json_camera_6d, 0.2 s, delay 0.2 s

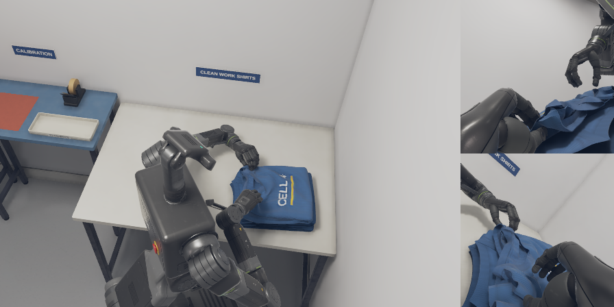R 72 200 1835, 20 32 93, 50 -85 18, 35, tips 15 22 124, 21 72 125, 4 73 125, -13 73 122, -28 75 109. L 87 67 2004, 38 92 -8, -43 26 87, 1, tips 19 -43 122, 19 -60 125, 4 -57 125, -12 -53 122, -27 -54 109. Base. Camera 2444, 4 -65 -76
{"right": {"position": [0.072, 0.200, 1.835], "rotation": [-0.842, -0.430, 0.327, 0.502, -0.846, 0.181], "gripper": 0.035, "thumb": [0.015, 0.022, 0.124], "index": [0.021, 0.072, 0.125], "middle": [0.004, 0.073, 0.125], "ring": [-0.013, 0.073, 0.122], "little": [-0.028, 0.075, 0.109]}, "left": {"position": [0.087, 0.067, 2.004], "rotation": [-0.818, 0.296, -0.493, -0.429, 0.255, 0.866], "gripper": 0.001, "thumb": [0.019, -0.043, 0.122], "index": [0.019, -0.060, 0.125], "middle": [0.004, -0.057, 0.125], "ring": [-0.012, -0.053, 0.122], "little": [-0.027, -0.054, 0.109]}, "base": [0.000, 0.000, 0.000]}

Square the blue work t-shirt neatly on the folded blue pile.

{"right": {"position": [0.072, 0.216, 1.860], "rotation": [-0.857, -0.411, 0.311, 0.467, -0.875, 0.129], "gripper": 0.034, "thumb": [0.015, 0.023, 0.124], "index": [0.021, 0.071, 0.125], "middle": [0.004, 0.072, 0.125], "ring": [-0.013, 0.072, 0.122], "little": [-0.028, 0.075, 0.109]}, "left": {"position": [0.087, 0.067, 2.004], "rotation": [-0.819, 0.297, -0.492, -0.429, 0.254, 0.867], "gripper": 0.000, "thumb": [0.018, -0.066, 0.111], "index": [0.020, -0.042, 0.119], "middle": [0.004, -0.051, 0.122], "ring": [-0.012, -0.053, 0.122], "little": [-0.027, -0.055, 0.109]}, "base": [0.000, 0.000, 0.000]}
